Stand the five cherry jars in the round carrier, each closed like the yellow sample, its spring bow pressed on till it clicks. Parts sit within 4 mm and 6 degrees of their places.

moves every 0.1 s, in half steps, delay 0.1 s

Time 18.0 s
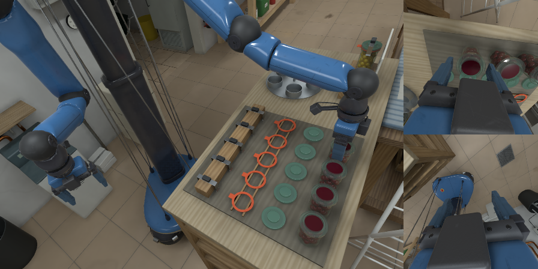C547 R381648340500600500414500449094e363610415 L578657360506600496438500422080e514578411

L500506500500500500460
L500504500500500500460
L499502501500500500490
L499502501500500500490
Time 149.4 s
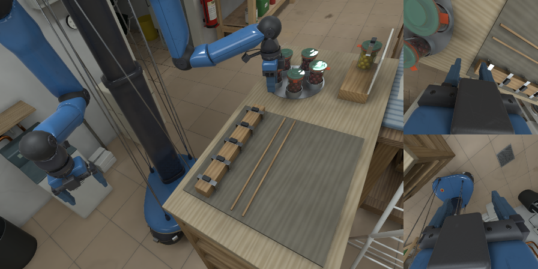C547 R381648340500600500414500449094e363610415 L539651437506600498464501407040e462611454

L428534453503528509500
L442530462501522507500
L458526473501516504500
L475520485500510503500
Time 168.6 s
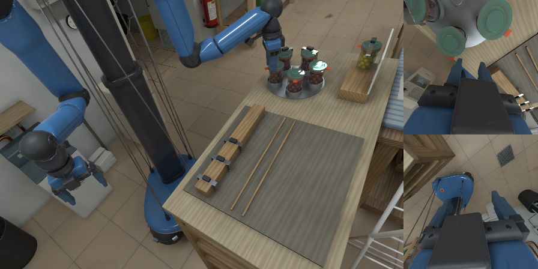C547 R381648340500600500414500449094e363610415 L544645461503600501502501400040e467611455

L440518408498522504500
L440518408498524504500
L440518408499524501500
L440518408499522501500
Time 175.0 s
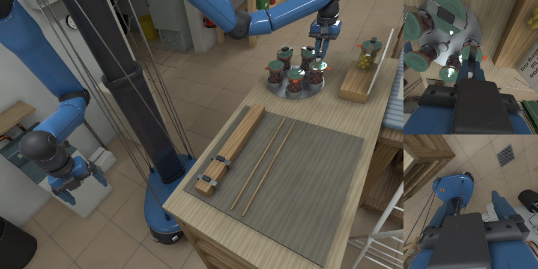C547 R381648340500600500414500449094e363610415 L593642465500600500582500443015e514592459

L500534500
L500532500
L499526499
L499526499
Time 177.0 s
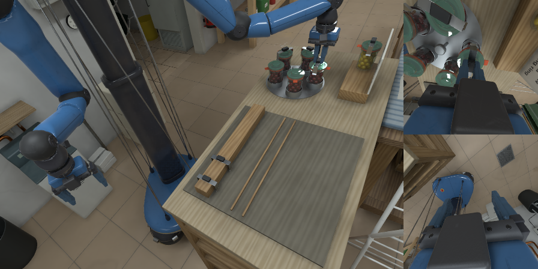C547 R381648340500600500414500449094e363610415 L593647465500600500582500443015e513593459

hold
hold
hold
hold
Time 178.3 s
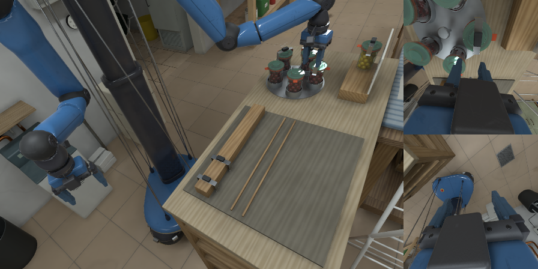C547 R381648340500600500414500449094e363610415 L580643453501600500571500429040e502600454

L418510429499534501500
L418512429500534500500
L417512427501534501500
L417512427500534503500
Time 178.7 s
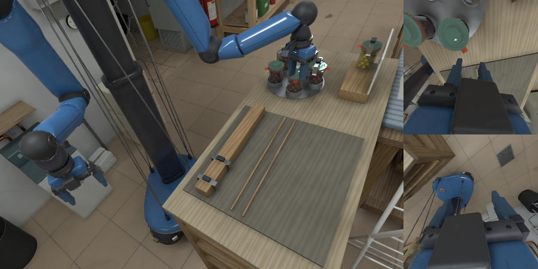C547 R381648340500600500414500449094e363610415 L562644438501600500550500413040e486607450

L418512429499534501500
L417514430499534501500
L417516430499534501500
L418516429499534501500
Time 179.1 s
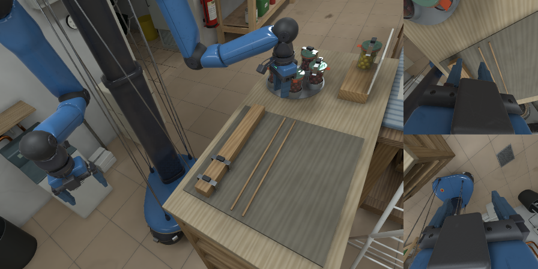C547 R381648340500600500414500449094e363610415 L544647422501600500526500403040e472610450

L420516427499534501500
L418516429499534501500
L418516429500534500500
L418516429500534500500
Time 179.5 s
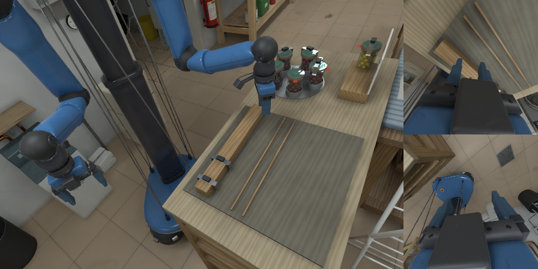C547 R381648340500600500414500449094e363610415 L528650408500600500503500400040e463611452

L418516429499534501500
L420516427499534501500
L420516427499534501500
L420514427499534501500
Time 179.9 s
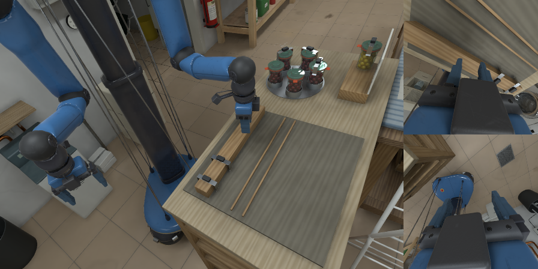C547 R381648340500600500414500449094e363610415 L508654391501600501474501403040e460611453

L421514429499532501500
L428514436499528501500
L441514446499524501500
L457514461499518501500
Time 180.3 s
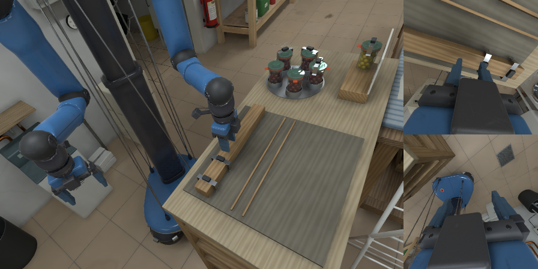C547 R381648340500600500414500449094e363610415 L491657376501600501452501412040e461611449

L474514475499512501500
L488512487
L496508496
L500504500
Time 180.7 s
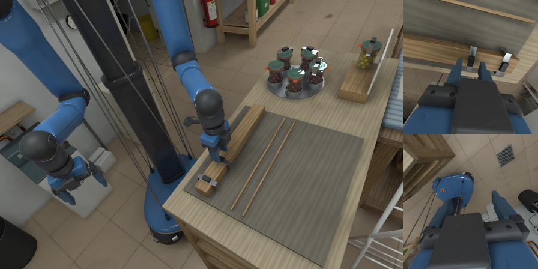C547 R381648340500600500414500449094e363610415 L484660370500600500443500418040e461611446

hold
L500500500
hold
L500502500
L500510500
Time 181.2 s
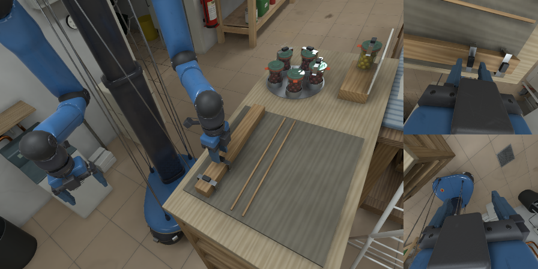C547 R381648340500600500414500449094e363610415 L484661370500600500444500417040e461611447

L500518500
L500518500
L500516500500502500460
L500510500
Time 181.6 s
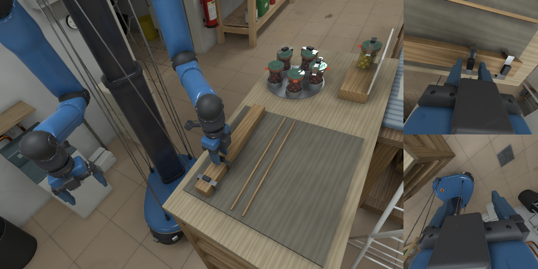C547 R381648340500600500414500449094e363610415 L484664370500600500444500417040e461611447

L501506501
L500504500
hold
hold
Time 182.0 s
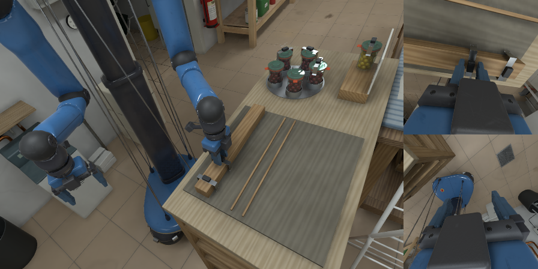C547 R381648340500600500414500449094e363610415 L484666370500600500443500418023e461611447

L500498500
hold
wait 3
L501484501
L503464506
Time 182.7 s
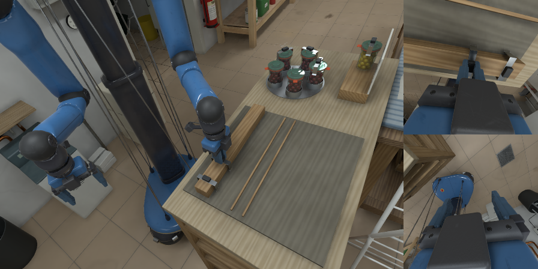C547 R381648340500600500414500449094e363610415 L484666370500600500443500418015e461611447

L509442516500504500500
L519428532501508501500
L533432552501512501500
L545446570500518500500
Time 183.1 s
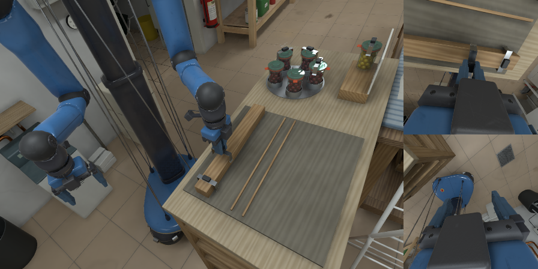C547 R381648340500600500414500449094e363610415 L487654374500600499440499420015e461611448

L552462583499520499500
L554476589499520496500
L556486591497522494500
L556490591499522493500
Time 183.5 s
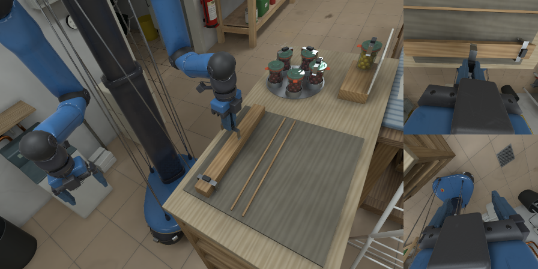C547 R381648340500600500414500449094e363610415 L497645391500600498430498429015e458611457

L556490591500522494500
L554488589503522494500
L556488588503522494500
L557490589503522494500
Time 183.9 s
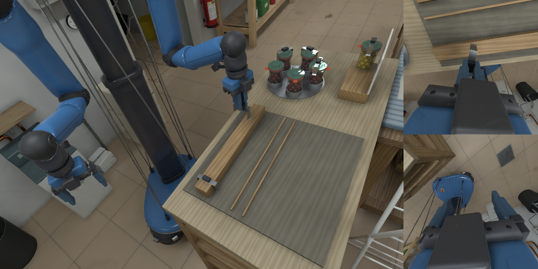C547 R381648340500600500414500449094e363610415 L508643408503600496420500440015e451610462

L556490591503524492500
L554488589505524490500
L554488589506522492500
L557488589507520493500
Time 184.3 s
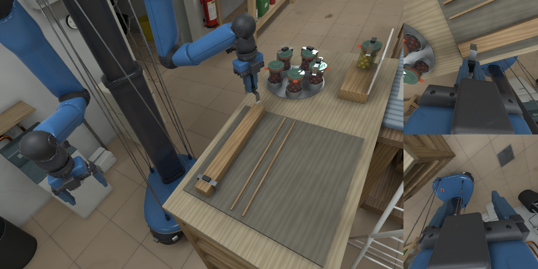C547 R381648340500600500414500449094e363610415 L521640429508600496410505457015e448610459

L557490589507522493500
L556490588507522493500
L556488588509522492500
L557488589510522493500
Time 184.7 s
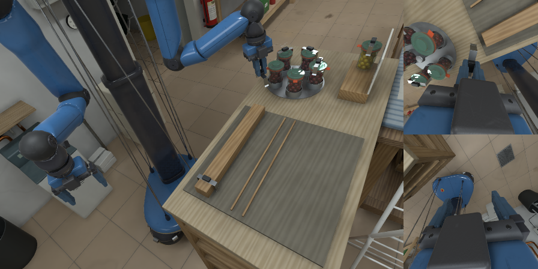C547 R381648340500600500414500449094e363610415 L534637448512599498404511473015e454611455

L556490588509522497500
L556494585508520500500
L550502576508518503500
L542510562506516506500
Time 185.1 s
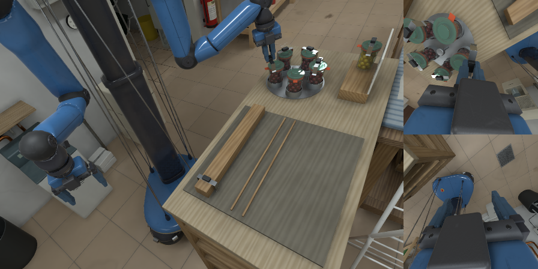C547 R381648340500600500414500449094e363610415 L546635467514599501402514489015e466611456

L529518539503510506500
L515522519500504506500
L504518507
L500510503
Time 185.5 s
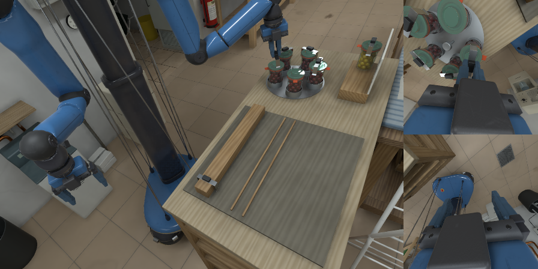C547 R381648340500600500414500449094e363610415 L552639476510600502401510498015e474610458

L500504500
hold
L500500500
hold
L500502500
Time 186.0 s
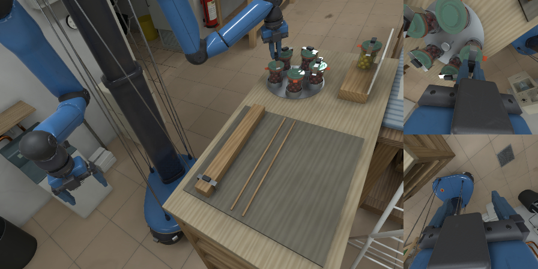C547 R381648340500600500414500449094e363610415 L553640477510600502400510498015e474610458

L500510500500500506500
L501520501498500510500
L504528502498500510500
L504534502498500510500
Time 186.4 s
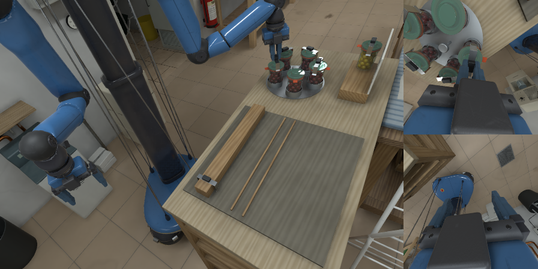C547 R381648340500600500414500449094e363610415 L553643477505600501400505498015e475609459

L503532500498500507500
L501526501498500504500
L500526500
L500528500
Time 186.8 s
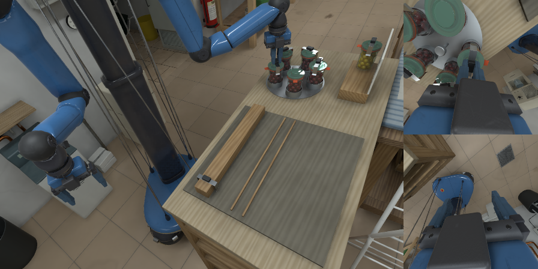C547 R380648340500600500414500449094e363609415 L553648477500600500400500498015e478609459

L501530501
L501528501
L500520500
L500508500
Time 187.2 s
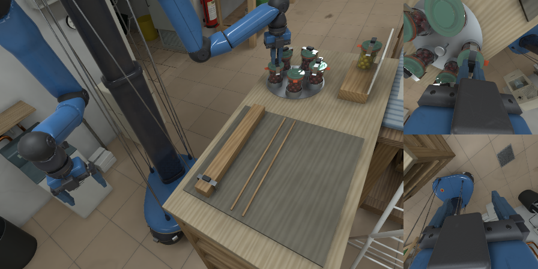C547 R380648340501600500414500449094e363609415 L553648477501600500400501498015e478609459

L500500500
L500492500
L500488500
hold
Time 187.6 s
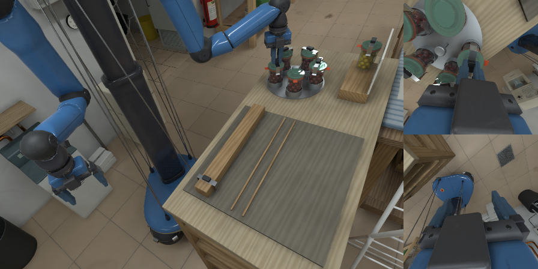C547 R381648340500600500414500449094e363610415 L553647477500600500400500498015e478609459

L497490500
hold
L500496500
hold
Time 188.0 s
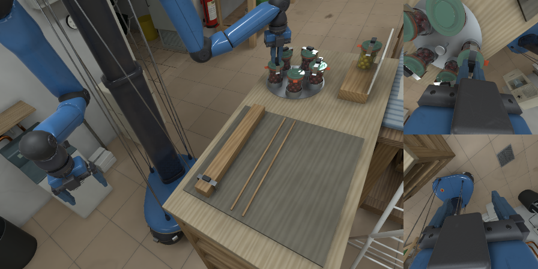C547 R381648340500600500414500449094e363610415 L553646477500600500400500498015e478609459

hold
L500502500
L499506501500500500525
L497504500
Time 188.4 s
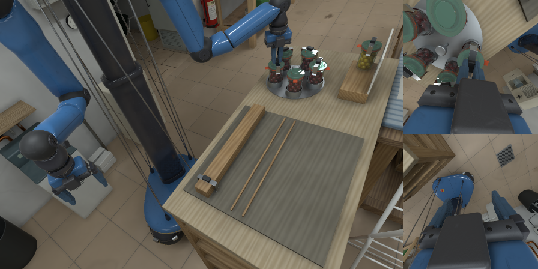C547 R381648340500600500414500449094e363610415 L554647477500600500400500498015e478609459

hold
hold
hold
hold
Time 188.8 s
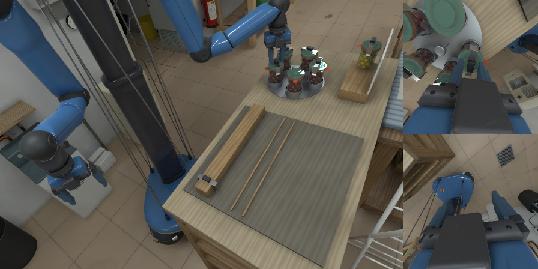C547 R381648340500600500414500449094e363610415 L553647477500600500400500498040e478609459

hold
hold
L499484496500500494500
L495470489502498487500
L478466465502492490500
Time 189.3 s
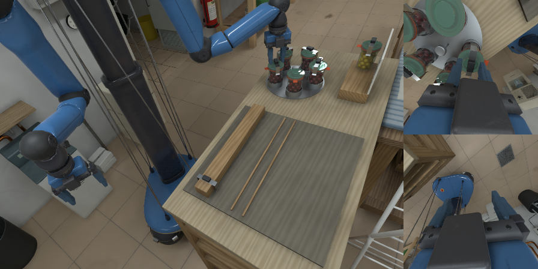C547 R381648340500600500414500449094e363610415 L553646477501600500400502498040e477609459

L461472438500486494500
L450486421497484497500
L443502414497482500500
L441512412497480503500
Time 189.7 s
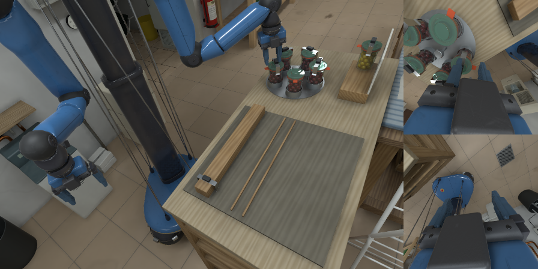C547 R381648340500600500414500449094e363610415 L546640465507600501401507489040e468611456

L440516411496480504500
L440516411494482506500
L441514412496482507500
L443514411498480507500
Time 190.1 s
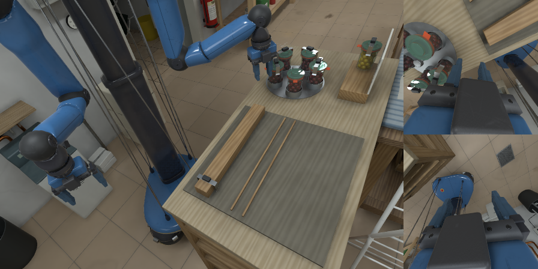C547 R381648340500600500414500449094e363610415 L533643445505600500403505474040e455611455

L442516409498480507500
L440516411500480506500
L440516411498480504500
L441516412497480503500
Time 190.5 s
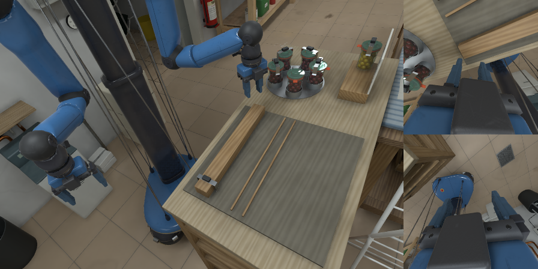C547 R381648340500600500414500449094e363610415 L522646428501600500408501462040e450610459

L441514412499482501500
L443514411499482501500
L442516409499480501500
L442516409499480501500
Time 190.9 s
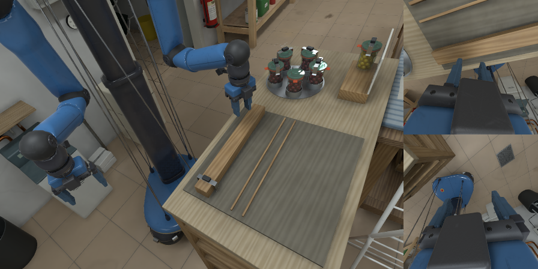C547 R381648340500600500414500449094e363610415 L507649406501600501415501448040e453610461

L443514411499480501500
L443514411499480501500
L442514409499482501500
L442514409499482501500
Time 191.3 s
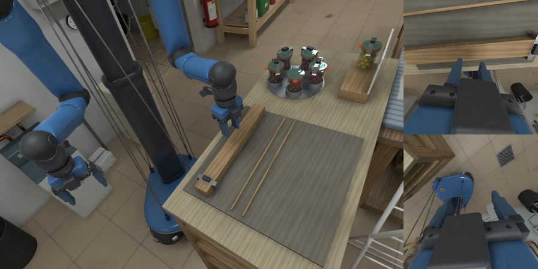C547 R381648340500600500414500449094e363610415 L494653387501600501424501435040e458611456

L442514409499480501500
L444514409499480501500
L444514412499480501500
L451514422499484501500
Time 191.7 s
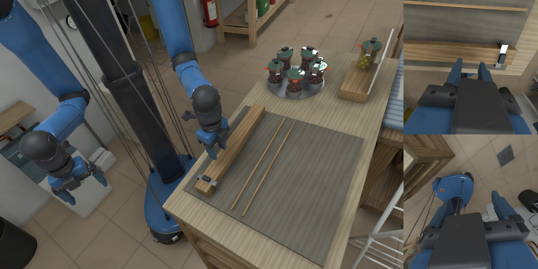C547 R381648340500600500414500449094e363610415 L482656367501600501434501425040e462610444

L459512437499486501500
L470512454499490501500
L481514471499494501500
L492512486
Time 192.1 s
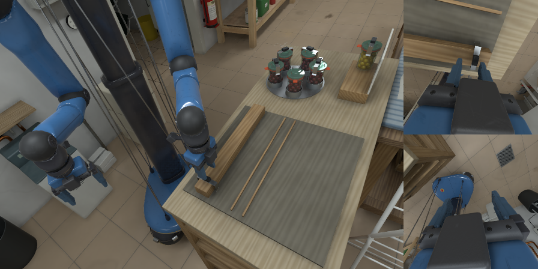C547 R381648340500600500414500449094e363610415 L472659354500600500442501418040e462608432

L500508497
hold
hold
hold
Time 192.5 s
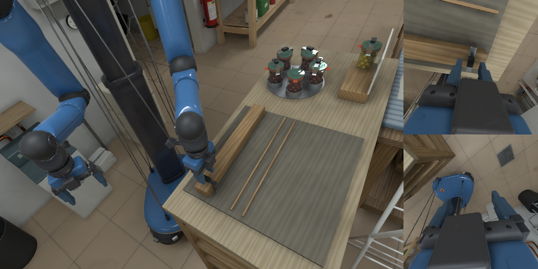C547 R381648340500600500414500449094e363610415 L472661352500600500443500418040e462608431

L499510501
L499520501
L499520501
L500516500500500500460
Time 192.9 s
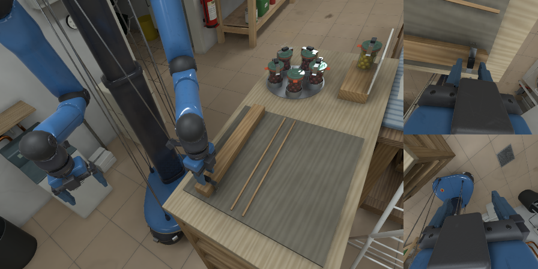C547 R381648340500600500414500449094e363610415 L471663352500600500443500418040e462608431

L500512500
L500506500
L500502500
hold
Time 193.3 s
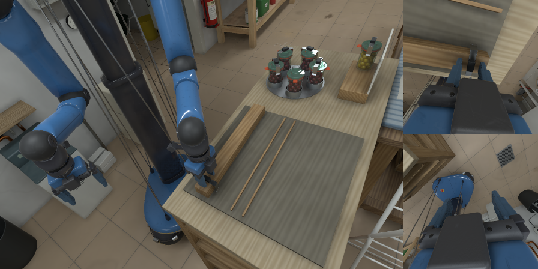C547 R381648340500600500414500449094e363610415 L471666352500600500443500418036e462608431

hold
hold
hold
hold
L501482501
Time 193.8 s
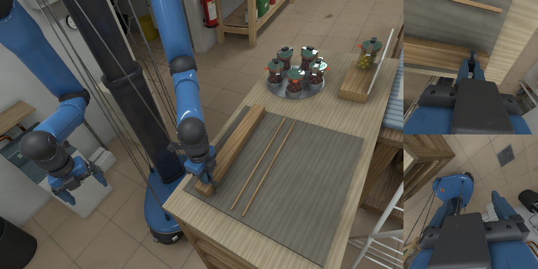C547 R381648340500600500414500449094e363610415 L471666352500600500443500418015e462608431

L506462506
L519442523500498500500
L537432542500496500500
L555440561500496500500
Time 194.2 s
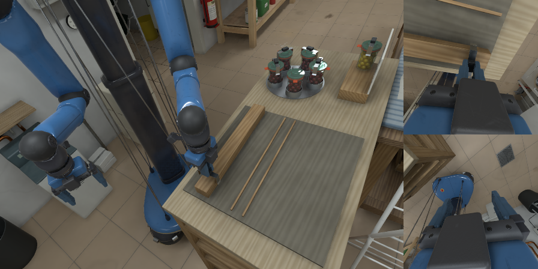C547 R381648340500600500414500449094e363610415 L474656355500600499444499417015e462608433

L567458574501494499500
L574476581501492499500
L576486583501492499500
L576488583501494499500
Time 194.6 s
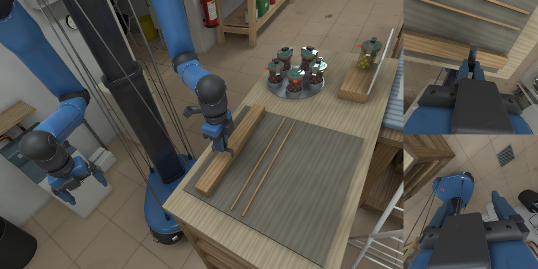C547 R381648340500600500414500449094e363610415 L487648369500600499448499415015e463610443

L576488583501494499500
L577490584500492497500
L577490584499492496500
L574490584497494494500
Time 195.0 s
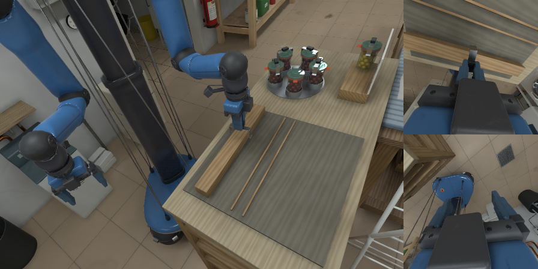C547 R381648340500600500414500449094e363610415 L506645389500600498453499412015e461611451

L574490584497494494500
L576490583500492494500
L576490583500492494500
L576490583500492494500
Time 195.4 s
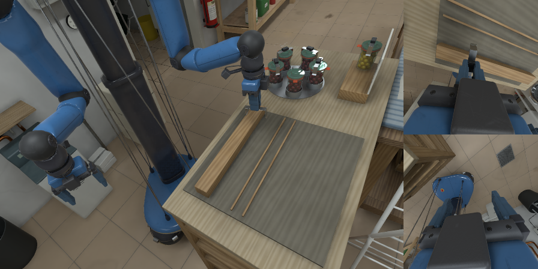C547 R381648340500600500414500449094e363610415 L522643408504600496458498409015e459611455

L577490584502492496500
L577490584504494496500
L578488583504494496500
L577488581503492497500
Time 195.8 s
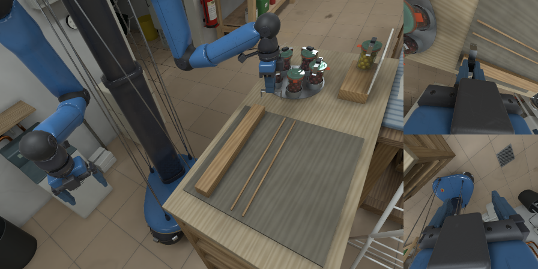C547 R381648340500600500414500449094e363610415 L539641426506600497462500407015e464611453

L576488583502492496500
L577490584503492497500
L577490581503494500500
L572490573503494503500
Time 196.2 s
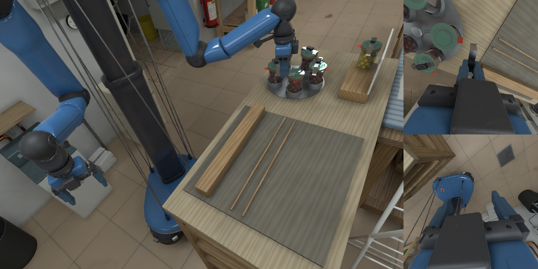C547 R381648340500600500414500449094e363610415 L555639443508600498468501405015e475610453

L562494562503494503500
L544504546503496503500
L529510530501498504500
L515510513
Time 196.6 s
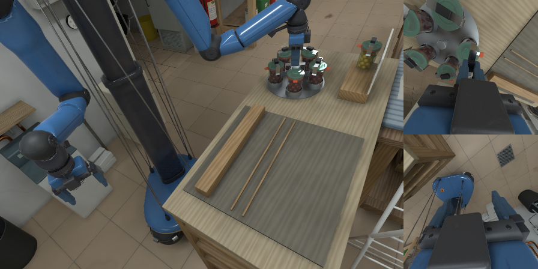C547 R381648340500600500414500449094e363610415 L567639455505600500471501404015e488606455

L504508502501500501500
L500504500
hold
hold
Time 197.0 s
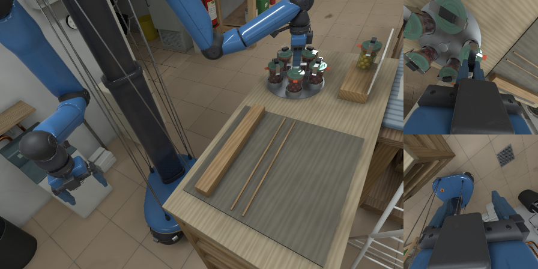C547 R381648340500600500414500449094e363610415 L568640456503600500471501404015e490606455

L500512500498500504500
L501522501498500507500
L501530501
L500534500
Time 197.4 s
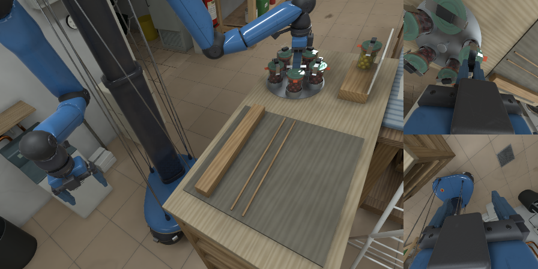C547 R381648340500600500414500449094e363610415 L569643457500600500471500404015e491605455

L499532499
L499526499
L499526499
L500530500
